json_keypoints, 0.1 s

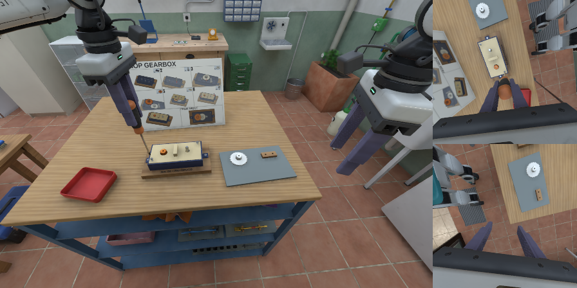R 410 -270 1089, 0 0 -100, 96 -27 0, 71. L 517 240 1106, 0 0 -100, -100 2 0, 29. Camera 152 3 1369, 71 2 -70, 3 -100 0
{"right": {"points": [409.8, -269.6, 1209.3, 365.7, -257.4, 1089.4, 453.6, -282.4, 1089.3]}, "left": {"points": [516.4, 240.4, 1225.6, 492.2, 240.4, 1105.6, 541.0, 239.5, 1105.7]}}

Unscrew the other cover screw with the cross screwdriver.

{"right": {"points": [409.7, -269.6, 1209.5, 365.7, -257.4, 1089.6, 453.6, -282.4, 1089.5]}, "left": {"points": [498.2, 245.7, 1251.6, 488.3, 245.7, 1131.6, 508.4, 244.8, 1131.7]}}
